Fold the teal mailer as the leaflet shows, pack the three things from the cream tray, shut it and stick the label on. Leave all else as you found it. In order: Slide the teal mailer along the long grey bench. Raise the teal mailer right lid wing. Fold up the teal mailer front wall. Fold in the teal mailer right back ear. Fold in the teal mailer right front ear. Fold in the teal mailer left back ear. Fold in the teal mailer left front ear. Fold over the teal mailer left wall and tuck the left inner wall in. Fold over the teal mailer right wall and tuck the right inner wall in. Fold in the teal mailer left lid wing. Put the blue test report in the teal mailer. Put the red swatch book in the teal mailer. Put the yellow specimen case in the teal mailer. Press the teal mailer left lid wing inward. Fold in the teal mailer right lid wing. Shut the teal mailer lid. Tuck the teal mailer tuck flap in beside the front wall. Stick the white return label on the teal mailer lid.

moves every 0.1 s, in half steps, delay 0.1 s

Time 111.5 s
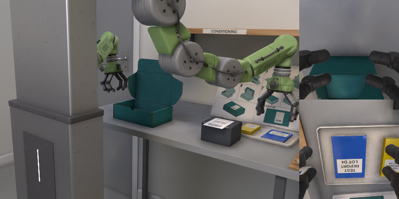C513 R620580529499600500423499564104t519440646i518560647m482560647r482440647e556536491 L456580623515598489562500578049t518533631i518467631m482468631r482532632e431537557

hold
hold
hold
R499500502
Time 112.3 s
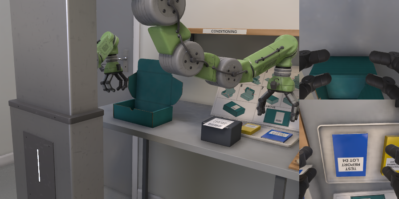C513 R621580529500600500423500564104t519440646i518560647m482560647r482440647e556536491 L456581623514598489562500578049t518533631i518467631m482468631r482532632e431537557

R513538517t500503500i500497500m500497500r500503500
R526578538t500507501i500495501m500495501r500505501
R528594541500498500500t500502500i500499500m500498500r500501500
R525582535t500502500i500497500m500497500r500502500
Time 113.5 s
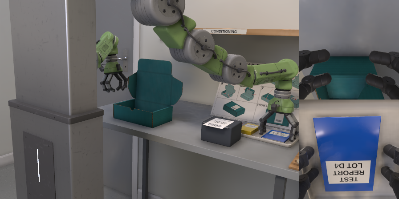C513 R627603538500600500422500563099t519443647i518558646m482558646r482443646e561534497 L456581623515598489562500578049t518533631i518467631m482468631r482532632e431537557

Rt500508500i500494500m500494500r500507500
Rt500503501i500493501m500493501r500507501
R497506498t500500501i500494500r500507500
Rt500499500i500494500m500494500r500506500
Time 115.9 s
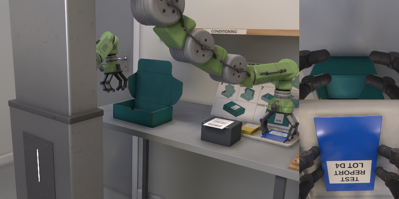C513 R627603538500600501422500563080t519452646i518548646m482548646r482452646e562534497 L456581623515598489562500578049t518533631i518467631m482468631r482532632e431537557

R496490495
R498466496
R499444497
R497444498
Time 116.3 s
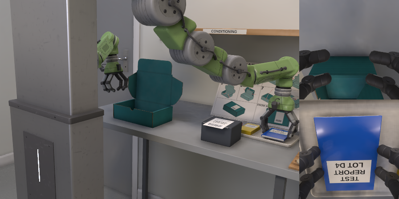C513 R627599538500600500422500563080t519452646i518548646m482548646r482452646e561534497 L456581623514598489562500578049t518533631i518467631m482468631r482532632e431537557

R495456497
R497476498
hold
hold
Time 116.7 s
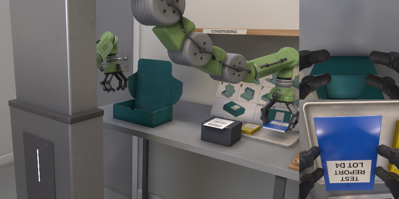C513 R627592538500600500422500563080t519452646i518548646m482548646r482452646e561533497 L456580623515598489562500578049t518533631i518467631m482468631r482532632e431537557

hold
R470462510
R439430521
R411438529
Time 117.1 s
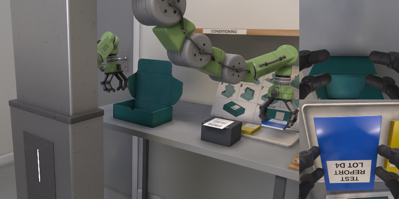C513 R624587539500600500422500563080t519452646i518548646m482548646r482452646e560533497 L456580623514598489562500578049t518533631i518467631m482468631r482532632e431537557

R393474527500498500500
R384494526
R384496526499498502500
R384496526
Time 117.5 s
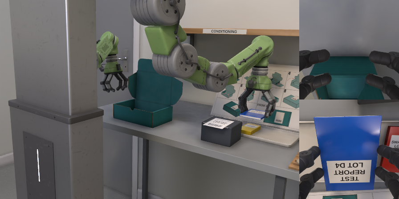C513 R603582545501600501422500562080t519452646i518548646m482548646r482452646e547541497 L456581623515598489562500578049t518533631i518467631m482468631r482532632e431537557

R382498525
R383498523
R382496525499498502500
R384496526
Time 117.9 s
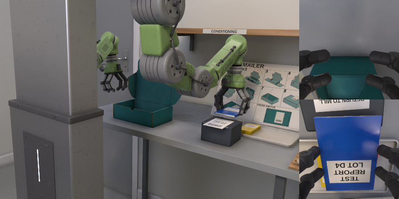C513 R579581550501600500422500562080t519452646i518548646m482548646r482452646e533545495 L456581623514598488562500578049t518533631i518467631m482468631r482532632e431537557

R385496524
R385498524
R385498524
R382498525499498502500
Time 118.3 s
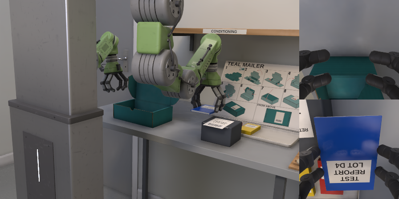C513 R556581556501600500421501561080t519452646i518548646m482548646r482452646e522547493 L456581623515598488562500578049t518533631i518467631m482468631r482532632e431537557

R385496524
R388496528
R392496533
R397498546
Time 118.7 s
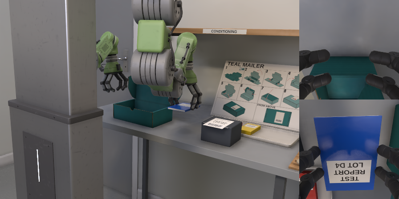C513 R532580562501600500421501561080t519452646i518548646m482548646r482452646e513546493 L456581623515598489562500578049t518533631i518467631m482468631r482532632e431537557

R403498560
R407498569
R409498570
R411500569
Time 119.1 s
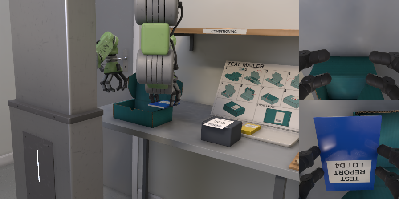C513 R512581575501600499421501561080t519452646i518548646m482548646r482452646e506545501 L456581623515598489562500578049t518533631i518467631m482468631r482532632e431537557

R418502566
R427508563
R439518559
R461542544
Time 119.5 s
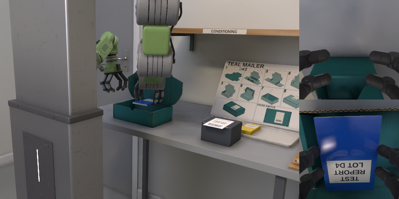C513 R496582588501600498421501561080t519452646i518548646m482548646r482452646e500544515 L456581623515598489562500578049t518533631i518467631m482468631r482532632e431537557

R478564527
R492578509
R500578500
R505564496
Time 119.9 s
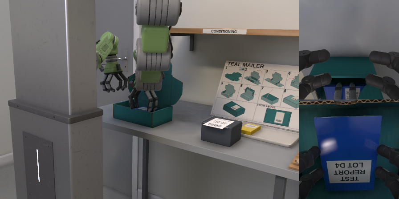C513 R491596594500600499421501561080t519452646i518548646m482548646r482452646e497546519 L456581623515598489562500578049t518533631i518467631m482468631r482532632e431537557

R504544498
R503522499
Re502478494
Re500478496
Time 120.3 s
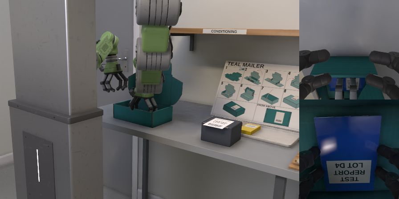C513 R491603594500600500421500561080t519452646i518547646m482547646r482452646e497548517 L456580623515598489562500578049t518533631i518467631m482468631r482532632e431537557

Re500478496
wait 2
Rt500509500i500486500m500487500r500515500
R503504495t500503500i500495500m500495500r500505500
Rt500499500i500501500m500501500r500499500
R503502495t500499500i500501500m500501500r500499500
R503500495t500498500i500502500m500502500r500498500
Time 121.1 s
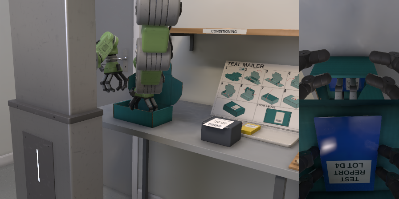C513 R491603594500600500421500561082t519450646i518549646m482549646r482451646e497548517 L456581623515598489562500578049t518533631i518467631m482468631r482532632e431537557

R503498495500500500500t500498500i500502500m500502500r500498500
R502490497t500495500i500506500m500506500r500494500
R500474496t500495500i500506500m500508500r500494500
R499436497m500505500r500496500
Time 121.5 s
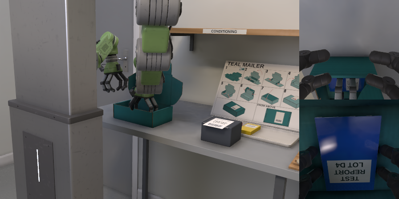C513 R491602594500600500421500561090t519447646i518553646m482553646r482447646e497549517 L456581623515598489562500578049t518533631i518467631m482468631r482532632e431537557

R505406492
R525406468
R549428441
R570458426
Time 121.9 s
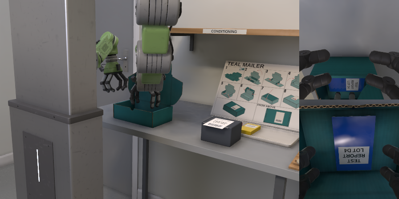C513 R494586590500600501421500561095t519444646i518556646m482556646r482445646e498546517 L456581623515598488562500578049t518533631i518467631m482468631r482532632e431537557

R586478424
R595492425
R596494426
R595494425
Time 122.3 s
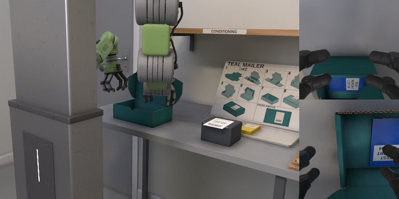C513 R512581575500600501421499561095t519444646i518556646m482556646r482445646e505547505 L456581623515598488562500578049t518533631i518467631m482468631r482532632e431537557

R594496429
R604498445
R612498462498502499500
R617500477498504499500
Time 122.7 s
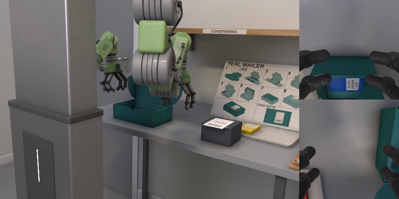C513 R532580563499600501421499561095t519444646i518556646m482556646r482445646e511546494 L456580623515598489562500578049t518533631i518467631m482468631r482532632e431537557

R617500484498506499500
R618500489498506499500
R616498493501506498500
R615498494501506498500
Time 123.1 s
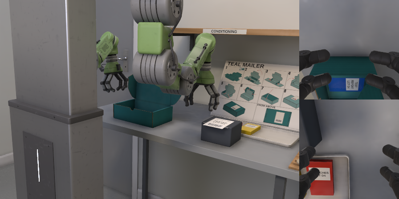C513 R556580561499600500423499564095t519444646i518556646m482556646r482445646e520544496 L456581623515598489562500578049t518533631i518467631m482468631r482532632e431537557

R611498497501506498500
R589496497
R560498498501504498500
R528498497
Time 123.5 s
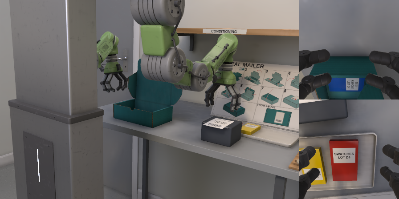C513 R576580560499600500425499566095t519444646i518556646m482556646r482445646e532541501 L456581623515598489562500578049t518533631i518467631m482468631r482532632e431537557

hold
hold
hold
R516538520t500506500i500496500m500496500r500504500
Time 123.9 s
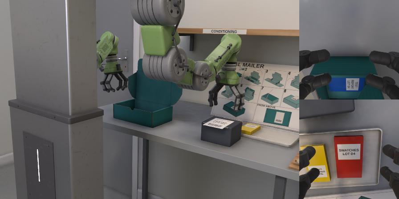C513 R578580560500600500426500567095t519444646i518556646m482556646r482445646e534541501 L456581623515598489562500578049t518533631i518467631m482468631r482532632e431537557

R533576537i500494500m500494500r500505500
R537592542t500503500i500498500m500499500r500501500
R532582535501500498500t500504500i500494501m500495501r500506501
R517568518t500498500i500498500m500498500r500502500
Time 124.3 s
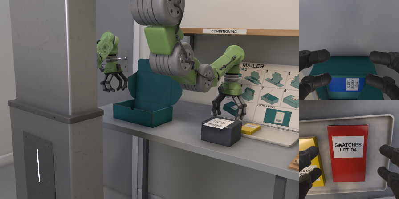C513 R584595567499600499426500567087t519449646i518552646m482553646r482448646e538543506 L456581623515598489562500578049t518533631i518467631m482468631r482532632e431537557

R504550505t500499500i500496500m500496500r500504500
R497528498t500504500i500490500m500489500r500510500
Rt500501500i500501500m500501500r500499500
Rm500501500
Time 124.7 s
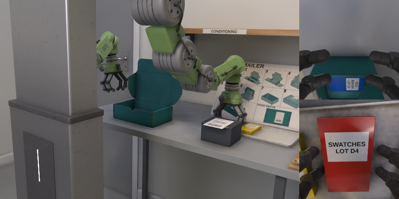C513 R586603569500600500426500567079t519451647i518546646m482547646r482454646e539544508 L456580623515598489562500578049t518533631i518467631m482468631r482532632e431537556

Ri500505500m500505500r500495500
R499506497t500502500i500497499m500497500r500503500
Rt500506500i500495498m500495499r500505498
Rm500495500
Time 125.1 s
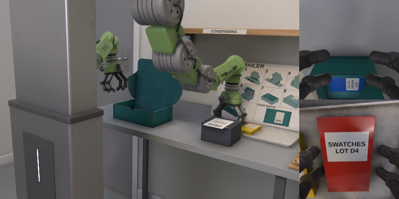C513 R586603569500600500426500567079t519451647i518547646m482549646r482452646e539544508 L456581623515598489562500578049t518533631i518467631m482468631r482532632e431537557

R499506494t500504499i500493493m500494498r500506496
Rt500504498m500492494r500506494
Rt500504497r500505493
Rt500505496i500500501m500497497r500501500
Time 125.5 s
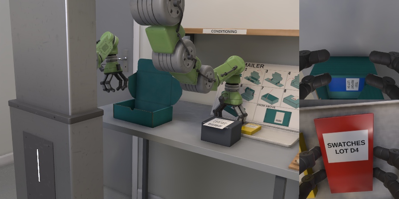C513 R586603569500600500426500567068t519456645i518540640m482542643r482459641e539544507 L456581623515598489562500578049t518533631i518467631m482468631r482532632e431537557

Rt500506501i500493501m500494503r500507502
Rt500510501i500486499m500487502r500513501
Rt500512501i500481496m500482500r500518498
Ri500483496
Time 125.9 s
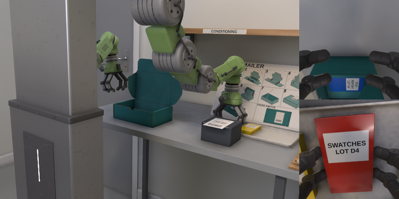C513 R586603569500600500426501567066t519457645i518539641m482541644r482460642e539544507 L456581623515598489562500578049t518533631i518467631m482468631r482532632e431537557

Rt500512499
R498504499
hold
hold
R499506497
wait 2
R499508497
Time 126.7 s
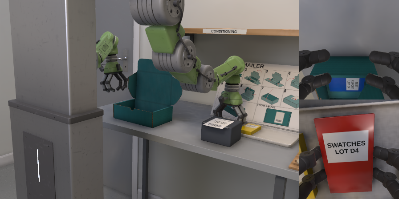C513 R586603569501600500426501567065t519457645i518538641m482540644r482460642e539544508 L456580623515598489562500578049t518533631i518467631m482468631r482532632e431537557

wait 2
R498500496
R498486496
R498462499
R501442498
R499442497
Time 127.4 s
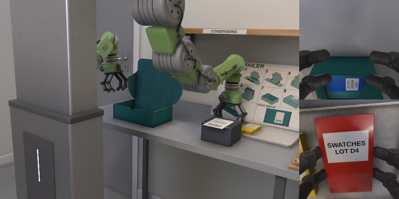C513 R586601569500600500426500567065t519458645i518538641m482540644r482460642e539544508 L456581623514598488562500578049t518533631i518467631m482468631r482532632e431537557

R498456496
R498478499
hold
hold
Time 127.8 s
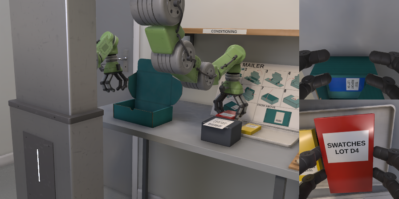C513 R586592569500600500426500567065t519458645i518538641m482540644r482460642e539541508 L456580623515598489562500578049t518533631i518467631m482468631r482532632e431537557

hold
R499496497
hold
R485478498
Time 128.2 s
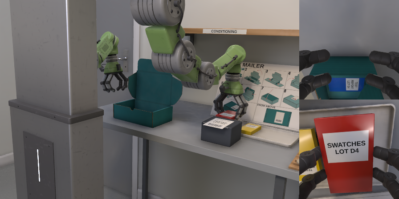C513 R586592569500600500426500567065t519458645i518538641m482540644r482460642e539541508 L456581623515598489562500578049t518533631i518467631m482468631r482532632e431537557

R457444501500496500500
R426434498
R401458487500496500500
R386484478499496502500
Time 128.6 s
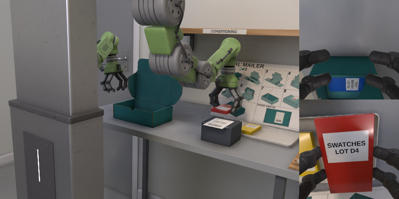C513 R578583569501600500425500566065t519458645i518538641m482540644r482460642e535541507 L456581623514598488562500578049t518533631i518467631m482468631r482532632e431537557

R383494476499494502500
R384496478
R385498477499496502500
R385496480499496502500
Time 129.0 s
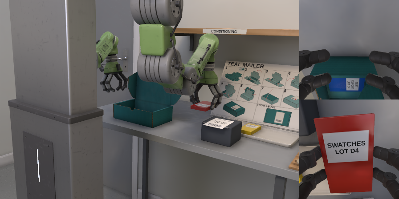C513 R555581565501600501423500563065t519458645i518538641m482540644r482460642e522546500 L456581623515598488562500578049t518533631i518467631m482468631r482532632e431537557

R383496483499494502500
R387496499
R392498524
R399500547
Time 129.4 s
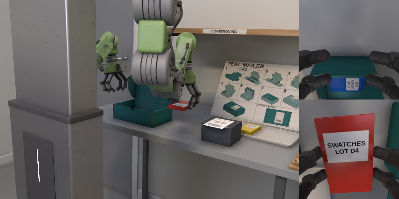C513 R532580563501600501421500561065t519458645i518538641m482540644r482460642e511546493 L456581623515598488562500578049t518533631i518467631m482468631r482532632e431537557

R404500562
R408498567
R407498569
R412500568
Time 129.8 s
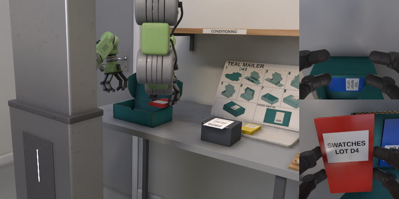C513 R512580575501600500421501561065t519458645i518538641m482540644r482460642e505546503 L456581623515598489562500578049t518533631i518467631m482468631r482532632e431537557

R422504567
R437518559
R450538549
R470558533
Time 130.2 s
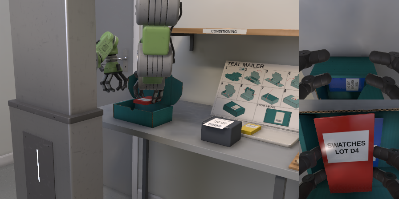C513 R495582589501600499421501561065t519458645i518538641m482540644r482460642e499544516 L456581623515598489562500578049t518533631i518467631m482468631r482532632e431537557

R486574515
R499572502
R502554497
R502536497
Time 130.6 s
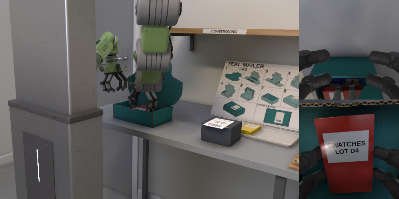C513 R491596593500600499421501561065t519458645i518538641m482540644r482460642e497547518 L456581623515598489562500578049t518533631i518467631m482468631r482532632e431537557

R502528497
R502518497
Re500474500
Re502474501
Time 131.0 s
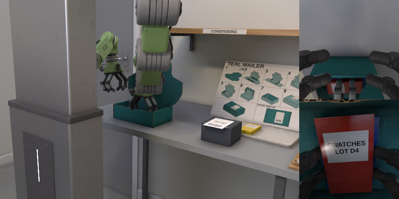C513 R491602594500600501421500561065t519458645i518538641m482540643r482460642e497549517 L456581623515598489562500578049t518533631i518467631m482468631r482532632e431537557

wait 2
Rt500506500i500492499m500492500r500509499
R502504497t500501500i500499500m500500501r500501500
R502502497t500499502i500501502m500501502r500499502
Rt500498501i500501503m500502503r500499503
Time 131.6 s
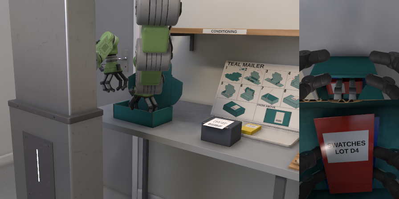C513 R491602594500600501421500561067t519457645i518539641m482541644r482458642e497549517 L456581623515598489562500578049t518533631i518467631m482468631r482532632e431537557

R500500496t500498501i500502504m500502503r500498504
R500498496t500497500i500502504m500502501r500498503
R500492496t500493500i500508503m500506500r500492502
R503478495t500495500m500506500r500490502
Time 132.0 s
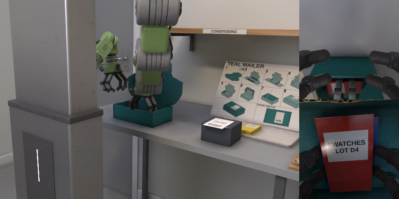C513 R491601594500600500421500561073t519454646i518543645m482544647r482457646e497549517 L456581623515598489562500578049t518533631i518467631m482468631r482532632e431537557

R503440495t500497500r500493500
R507408488i500503500r500498500
R530410464
R556432438m500501500r500501500
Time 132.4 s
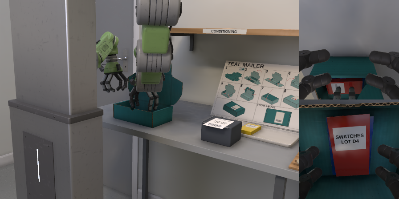C513 R492588592500600501421499561083t519450646i518549647m482549647r482449647e497547517 L456581623515598488562500578049t518533631i518467631m482468631r482532632e431537557

R578462426
R590482425
R595492425
R595494425
